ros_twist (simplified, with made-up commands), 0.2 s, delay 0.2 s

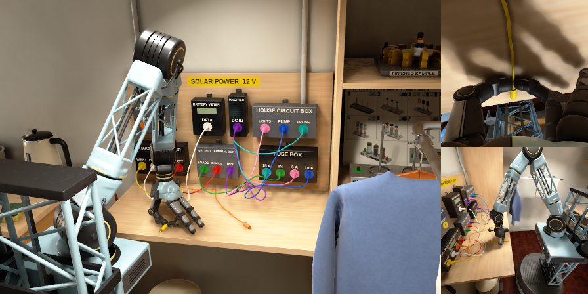R 483 -9 4, -15 -5 -99, -11 -99 7, 1, tips 0 -15 157, 30 124 157, 0 9 161, -30 124 157. Base. Camera -755 -720 836, 87 34 -35, 35 -94 -5

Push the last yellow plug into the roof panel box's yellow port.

twist: {linear: {x: 0.001, y: 0.001, z: 0.038}, angular: {x: 0.00, y: 0.00, z: 0.00}}
gripper: {position: 0.000}
thumb: {thumb_x: 0.000, thumb_y: 0.012, thumb_z: -0.008}
index: {index_x: 0.000, index_y: -0.018, index_z: 0.012}
middle: {middle_x: 0.000, middle_y: -0.012, middle_z: -0.013}
ring: {ring_x: 0.000, ring_y: -0.025, ring_z: 0.017}
cmd_vel: {linear: {x: 0.000, y: 0.000}, angular: {z: 0.00}}
